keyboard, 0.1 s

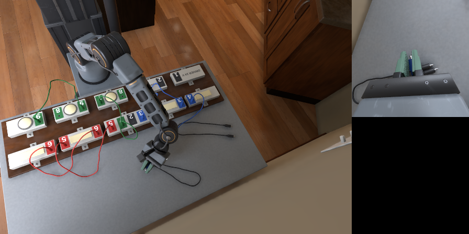R -24 835 144, -41 71 -58, -81 1 59, 11. Base. Camera 867, 10 91 41, 99 -11 0

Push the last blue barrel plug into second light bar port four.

> d1 r9 s4 k1 x11
